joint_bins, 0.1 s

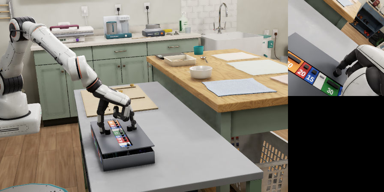R joints 58 35 79 24 62 -98, 521 -514 89, 0 -1 -100, 100 2 0, 72, tips 21 6 177, 21 135 179, 9 64 89, -15 61 80, -32 60 72. Torso joints 405. Base. Camera 339 -1883 605, 20 94 -27, 97 -23 -5

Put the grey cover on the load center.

128 128 128 129 127 127 106 128 128 128 128 128 128 128 128 128 128 128 128 128 128 128 128 128 128 128
